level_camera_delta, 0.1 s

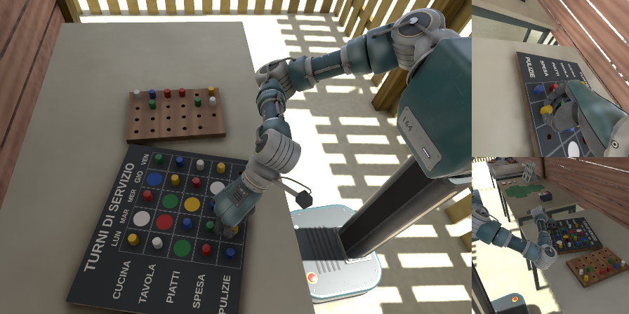R 42 661 258, 0 100 -1, -77 0 -64, 12, tips 15 33 124, 24 61 125, 6 59 125, -10 43 56, -22 42 51. Base. Camera 715, 6 82 57, 100 -7 0

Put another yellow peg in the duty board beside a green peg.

R500506500500500500488t501513496i499492498m499494498r500499499l500500500
